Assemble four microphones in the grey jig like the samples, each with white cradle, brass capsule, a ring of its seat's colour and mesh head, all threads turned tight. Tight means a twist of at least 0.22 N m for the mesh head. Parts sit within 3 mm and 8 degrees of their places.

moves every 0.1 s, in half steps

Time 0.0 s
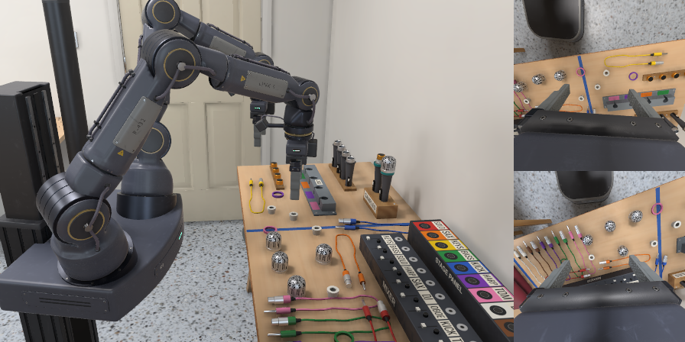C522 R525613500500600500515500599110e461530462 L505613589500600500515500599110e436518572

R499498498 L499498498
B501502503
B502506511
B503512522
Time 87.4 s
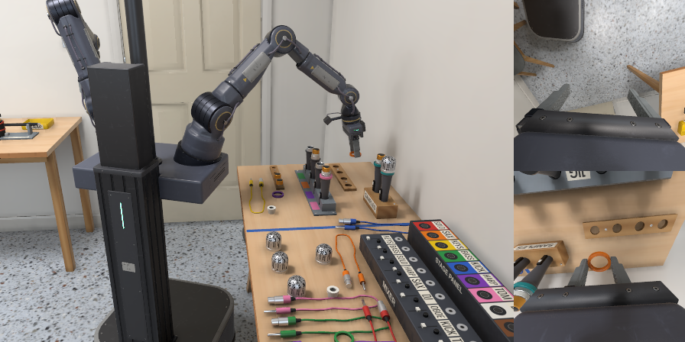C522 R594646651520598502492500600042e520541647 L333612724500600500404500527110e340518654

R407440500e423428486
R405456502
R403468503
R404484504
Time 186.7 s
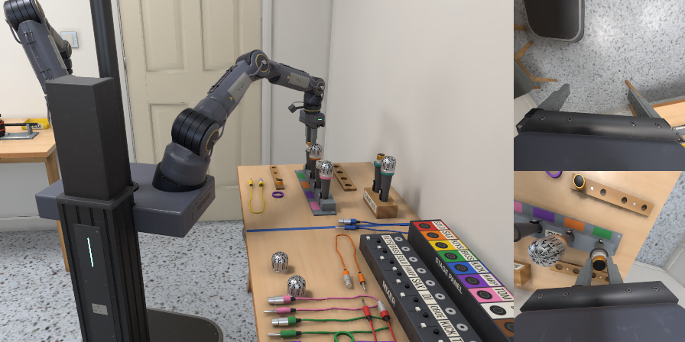C522 R556646675500600500455500589025e499561628 L323613671500600500403500526110e331519602

hold
hold
hold
hold
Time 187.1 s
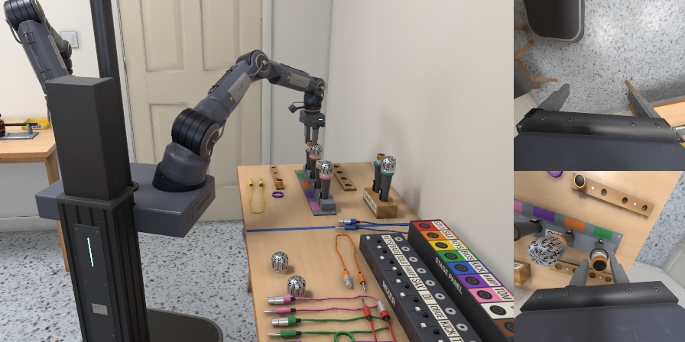C522 R556646675500600500455500589041e499562628 L323613671500600500403500526110e331519602

hold
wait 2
R493488494
R484482488
R464494471
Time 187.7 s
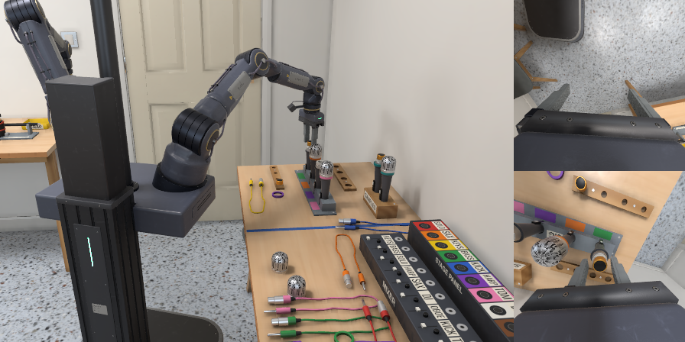C522 R555645674500600500455500589041e497559627 L323612671500600500403500526110e331519601

R443518453
R429534444
R426542441
R426548441
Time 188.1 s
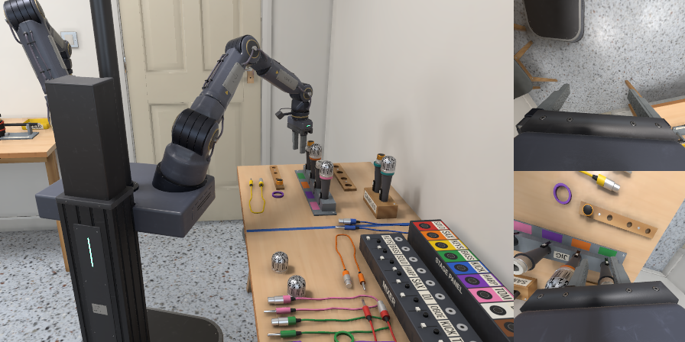C522 R542651664501600500455500589041e490548624 L323613671500600500403500526110e331519602

R426550441
R429552444
R438550450e483492502
R457542465e492502508
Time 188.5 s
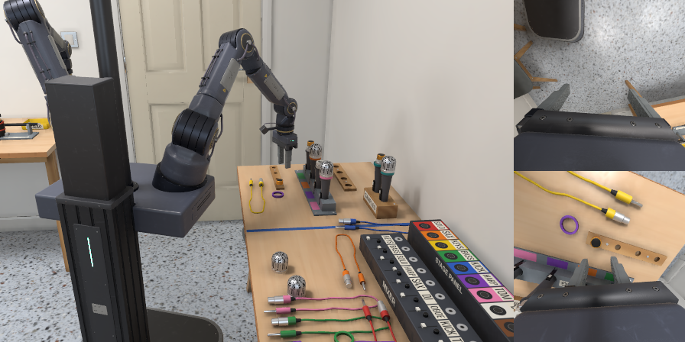C522 R527662652501600500454500589041e485544622 L323612671500600500403500526110e331519602

R478532480e500508508
R492518492e503508505
Re501506502
hold
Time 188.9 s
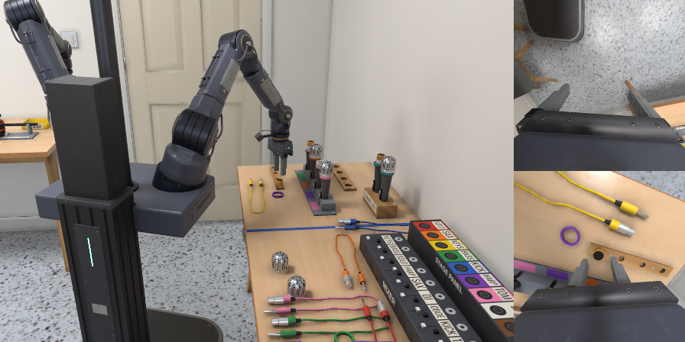C522 R524666650500600500455500589041e485545623 L323613671500600500403500526110e331519602

hold
hold
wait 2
R500508498
R501520496
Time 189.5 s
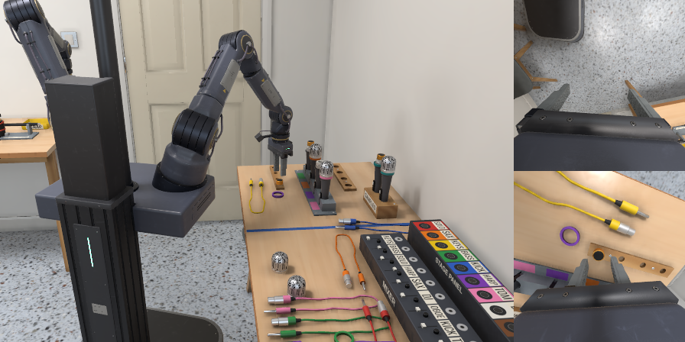C522 R524667650500600500455500589041e486545624 L323613671500600500403500526110e331519602

R501536496
R500546498
R500542498
R500528498
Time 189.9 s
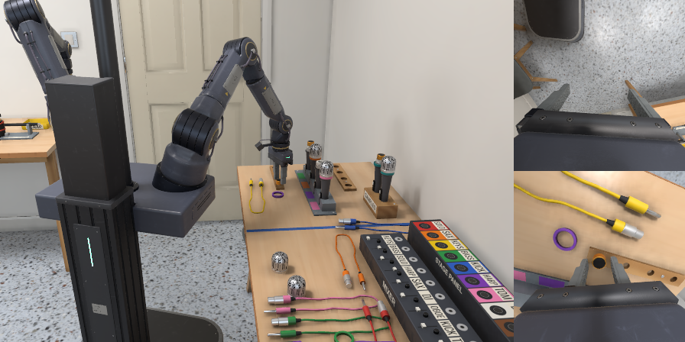C522 R525676650500600500455500589041e489551627 L323613671500600500403500526110e331519602

R499512498
hold
hold
R500498500502500500473
hold
